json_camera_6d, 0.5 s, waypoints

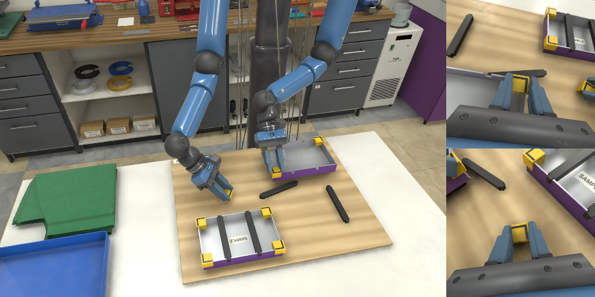R 10 140 1033, 65 67 36, -29 66 -70, 29. L 170 65 1048, 15 98 -9, -98 14 -12, 29. Base. Camera 840, -2 -74 -68
{"right": {"position": [0.010, 0.140, 1.033], "rotation": [0.699, -0.351, -0.623, -0.291, 0.656, -0.696], "gripper": 0.029}, "left": {"position": [0.170, 0.065, 1.048], "rotation": [0.111, -0.105, -0.988, -0.982, 0.141, -0.125], "gripper": 0.029}, "base": [0.000, 0.000, 0.000]}

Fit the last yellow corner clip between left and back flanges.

{"right": {"position": [0.010, 0.139, 1.032], "rotation": [0.699, -0.351, -0.623, -0.290, 0.657, -0.696], "gripper": 0.000}, "left": {"position": [0.170, 0.066, 1.048], "rotation": [0.111, -0.104, -0.988, -0.982, 0.141, -0.125], "gripper": 0.045}, "base": [0.000, 0.000, 0.000]}
